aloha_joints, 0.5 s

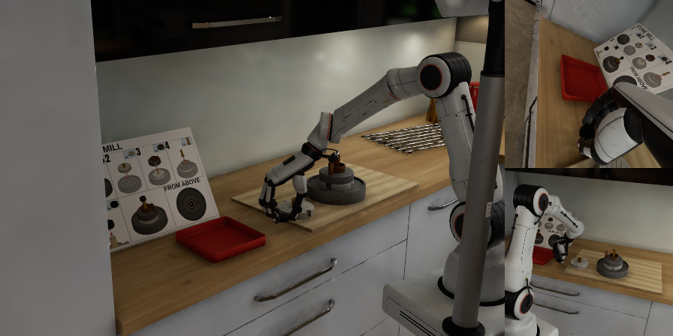R joints -11 18 107 33 51 -102, 583 229 52, 0 -1 -100, 37 93 -1, 27, tips 21 44 176, 30 92 178, 6 92 178, -18 86 173, -39 89 155. Torso joints 503. Base. Camera -901 1116 783, 84 -44 -32, -46 -89 0
[-0.199, 0.308, 1.873, 0.575, 0.882, -1.774, 0.20, 0.021, 0.044, 0.176, 0.030, 0.092, 0.178, 0.006, 0.092, 0.178, -0.018, 0.086, 0.173, -0.039, 0.089, 0.155, 0.503, 0.000, 0.000, 0.000]

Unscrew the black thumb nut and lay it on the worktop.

[-0.224, 0.352, 1.899, 0.660, 0.837, -1.854, 0.09, 0.021, 0.051, 0.175, 0.030, 0.086, 0.177, 0.006, 0.087, 0.176, -0.018, 0.086, 0.173, -0.039, 0.089, 0.155, 0.503, 0.000, 0.000, 0.000]
